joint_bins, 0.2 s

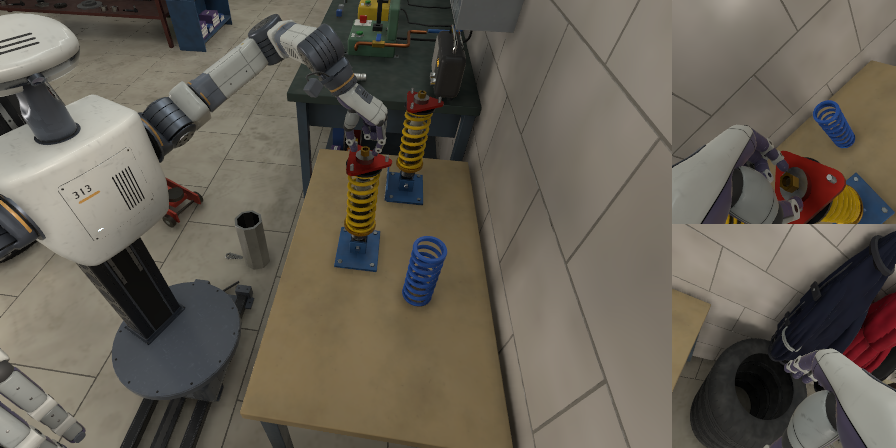R joints 129 51 -84 84 -89 97 -147, 546 -303 494, 0 0 -100, 100 0 0, 96, tips 15 -12 123, 21 106 124, 4 106 125, -13 107 122, -28 104 102. L joints 143 65 -120 104 87 -79 49, 538 369 354, 0 -1 -100, -97 -24 0, 19, tips 15 -23 124, 15 -71 125, 6 -43 74, -10 -40 66, -22 -39 60. Torso joints 543. Base. Camera 838 -258 840, -35 59 -73, 86 52 0

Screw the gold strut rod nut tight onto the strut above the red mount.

128 128 128 128 128 128 128 255 128 128 128 128 128 128 128 128 128 128 128 128 128 128 128 128 103 119 123 122 94 208 51 128 128 128 128 128 128 128 128 128 128 128 128 128 128 128 128 128 128 128
